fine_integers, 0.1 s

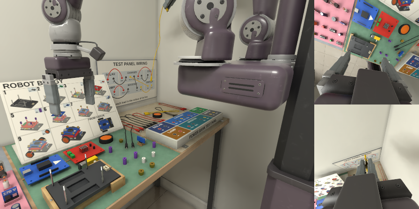R 564 -234 632, 80 -8 -59, -9 -100 0, 11. L 309 401 233, 1 0 -100, 30 -95 0, 94. Base. Camera -158 550 358, 68 -68 -27, -70 -71 1
56409,-23425,63221,27617,-1301,13996,1135,30913,40081,23311,-31039,-4776,-93,9400,0,0,0

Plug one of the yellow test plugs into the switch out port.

56418,-23424,63249,27614,-1302,14005,992,30901,40084,23316,-31041,-4776,-91,9400,2,4,1
